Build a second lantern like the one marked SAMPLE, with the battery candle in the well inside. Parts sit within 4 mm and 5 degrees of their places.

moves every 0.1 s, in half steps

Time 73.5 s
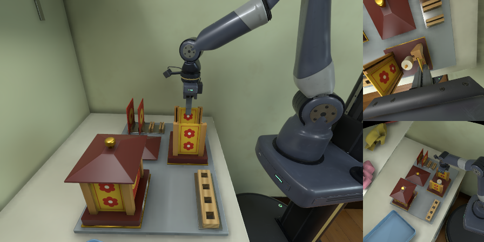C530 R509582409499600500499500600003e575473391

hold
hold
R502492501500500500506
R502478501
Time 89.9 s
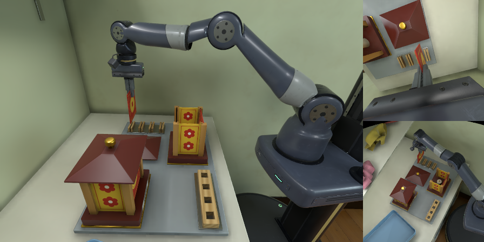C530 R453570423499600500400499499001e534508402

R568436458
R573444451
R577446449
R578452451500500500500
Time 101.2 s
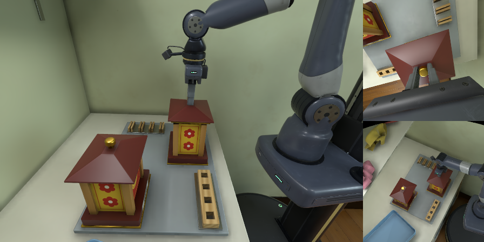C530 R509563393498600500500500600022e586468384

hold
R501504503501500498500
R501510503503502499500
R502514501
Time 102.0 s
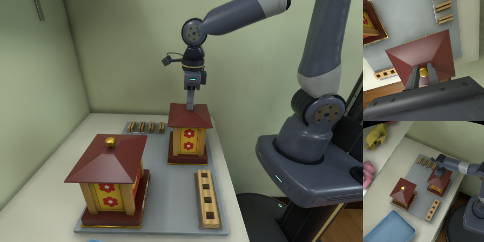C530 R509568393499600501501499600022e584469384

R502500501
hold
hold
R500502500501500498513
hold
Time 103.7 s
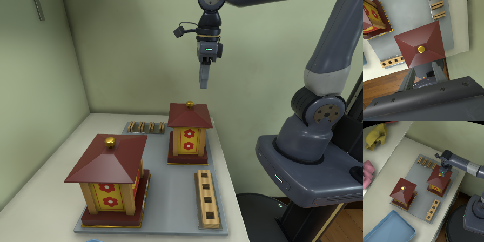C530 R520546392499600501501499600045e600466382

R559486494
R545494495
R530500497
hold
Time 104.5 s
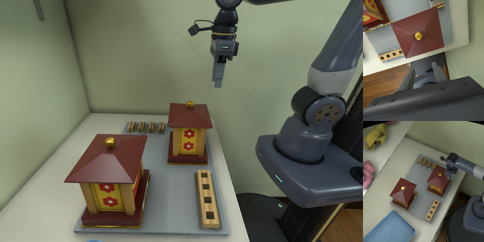C530 R529545391499600501501499600045e611466381

hold
hold
hold
hold
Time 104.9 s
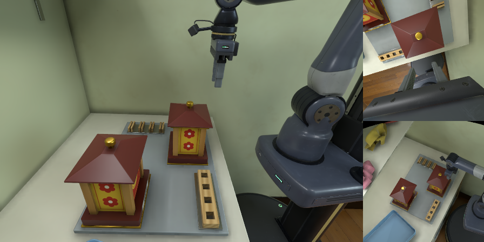C530 R529545391499600501501499600045e611466381

hold
hold
hold
hold
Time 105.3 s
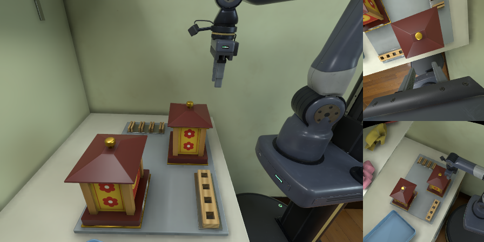C530 R529545391499600501501499600045e611466381

done
